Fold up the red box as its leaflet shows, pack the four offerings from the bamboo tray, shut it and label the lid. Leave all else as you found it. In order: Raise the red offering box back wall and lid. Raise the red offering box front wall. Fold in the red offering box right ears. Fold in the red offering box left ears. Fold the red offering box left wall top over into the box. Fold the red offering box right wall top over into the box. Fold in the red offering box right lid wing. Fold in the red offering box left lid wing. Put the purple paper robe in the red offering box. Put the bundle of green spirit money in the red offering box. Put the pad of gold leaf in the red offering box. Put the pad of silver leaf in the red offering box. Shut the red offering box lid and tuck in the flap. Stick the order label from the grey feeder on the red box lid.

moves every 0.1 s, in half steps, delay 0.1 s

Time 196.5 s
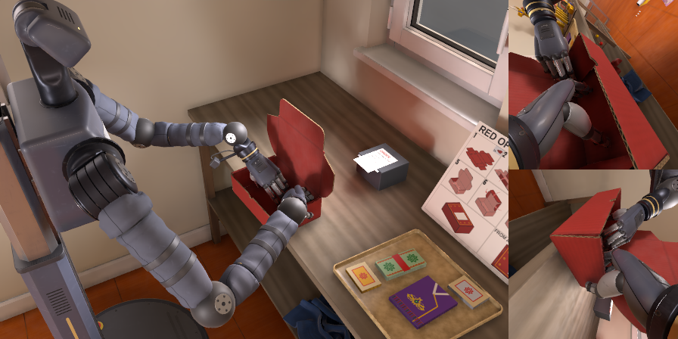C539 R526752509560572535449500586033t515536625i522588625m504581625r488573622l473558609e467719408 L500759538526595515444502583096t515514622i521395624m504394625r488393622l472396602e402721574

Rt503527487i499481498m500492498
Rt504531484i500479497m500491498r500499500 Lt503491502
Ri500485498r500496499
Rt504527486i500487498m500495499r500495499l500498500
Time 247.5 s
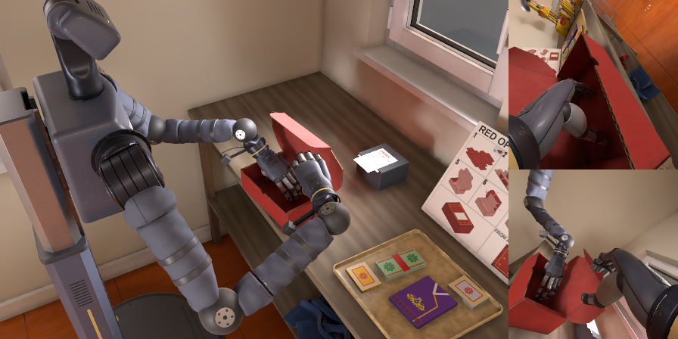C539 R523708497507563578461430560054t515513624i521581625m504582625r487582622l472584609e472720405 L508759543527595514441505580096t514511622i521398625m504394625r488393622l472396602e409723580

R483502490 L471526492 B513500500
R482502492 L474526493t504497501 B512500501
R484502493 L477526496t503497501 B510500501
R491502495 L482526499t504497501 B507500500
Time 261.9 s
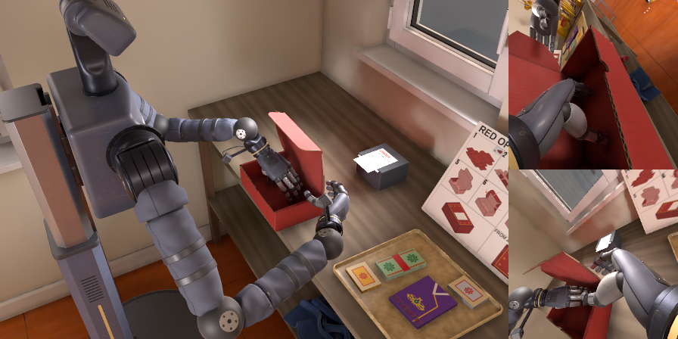C539 R534724499456521587589500545054t515513625i521582625m504581626r487582622l472584609e471716397 L509759543527596513441505581096t516509622i522403626m504394625r488393622l472396602e411725584

hold
R501500502 Lt503499500i500502500
Lt503499500
Lt500499500i500501500
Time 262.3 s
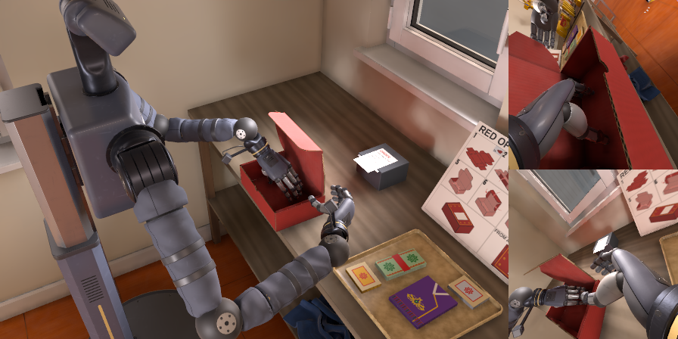C539 R535724496455521587589500546054t515513625i521582625m504581626r487582622l472584609e471716396 L509759543526596513441505581096t515509622i521403627m504394625r488393622l472396602e411725584

Lt503499501i500502501
Lt502499501
Lt504499501i500501500
Lt503499500i500499499
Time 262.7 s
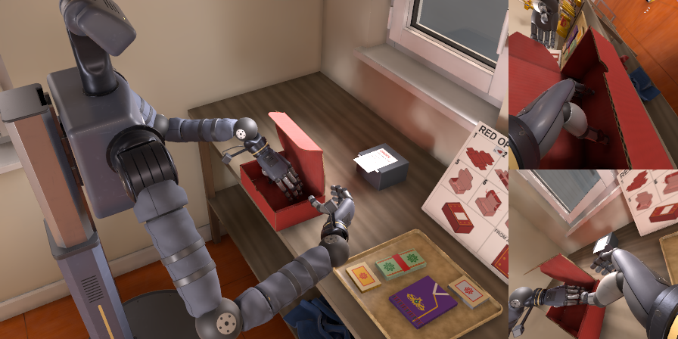C539 R535724496455521587589500546054t515513625i521582625m504581626r487582622l472584609e471716396 L509759543527596513441505581096t515509623i520404627m504394625r488393622l472396602e411725584

Li501498499
Lt501498500i501498499
Lt503499500
Lt502499500
Lt501499501
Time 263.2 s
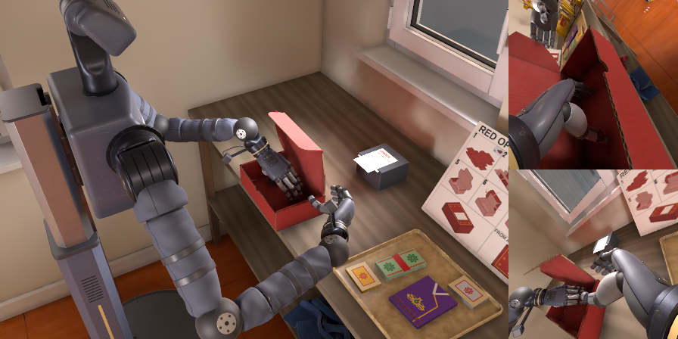C539 R535724496455521587589500546054t515513625i521582625m504581626r487582622l472584609e471716396 L509759543526596513441505581096t516509622i521402626m504394625r488393622l472396602e411725584

Lt502499500
Li500501500
Lt502499500i500502501
Lt501499501i500503501
Lt499498501i500503501
Lt502499501i500503501
Lt504499500i500503501
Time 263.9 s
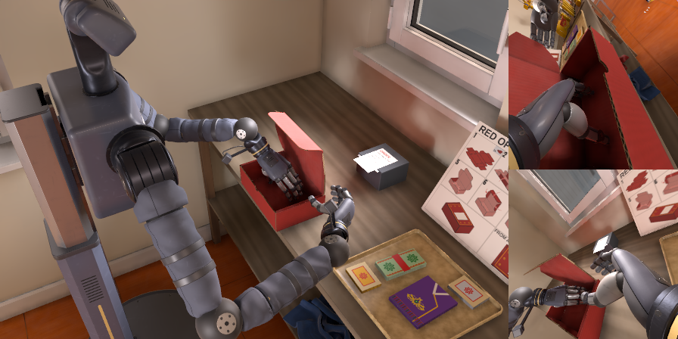C539 R535724496455521587589500546054t515513625i521582625m504581626r487582622l472584609e471716396 L509759543526596513441505581096t515510622i521402626m504394625r488393622l472396602e411725584

Lt504499500
Lt503498500
Lt501498500
Lt498498501i501502500
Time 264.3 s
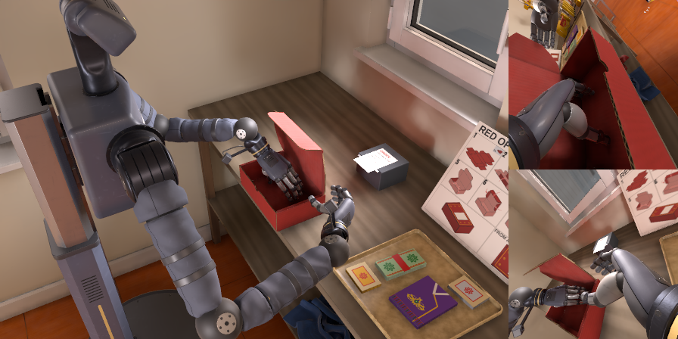C539 R535724496455521587589500546054t515513625i521582625m504581626r487582622l472584609e471716396 L509759543527596513441505581096t517510622i520403627m504394625r488393622l472396602e411725584

Lt502498501i501501500
hold
Lt501498501i501502501
Lt499498500
